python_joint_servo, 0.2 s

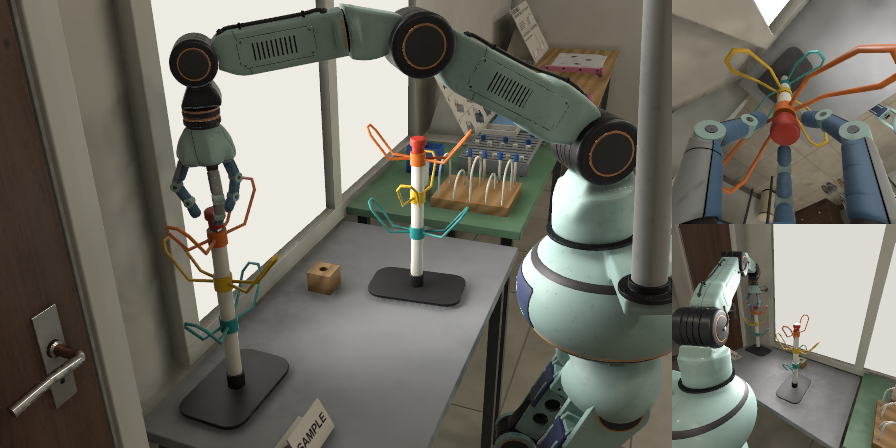R joints -19 47 44 -1 83 -163, 621 209 375, 0 1 -100, -100 -3 0, 46, tips 0 -31 146, 27 16 147, -27 16 146. Torso joints 305. Base. Camera 218 1193 830, 18 -89 -43, -98 -18 -4
arm.servo_j([-0.326, 0.826, 0.770, -0.026, 1.449, -2.845])
arm.gripper.move(0.046)
arm.move_thumb(0.000, -0.031, 0.146)
arm.move_index(0.027, 0.016, 0.147)
arm.move_middle(-0.027, 0.016, 0.146)
torso.move(0.305)
base.move(0.000, 0.000, 0.000)

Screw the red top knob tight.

arm.servo_j([-0.326, 0.825, 0.771, -0.026, 1.447, -2.843])
arm.gripper.move(0.038)
arm.move_thumb(0.000, -0.027, 0.146)
arm.move_index(0.023, 0.013, 0.147)
arm.move_middle(-0.024, 0.014, 0.146)
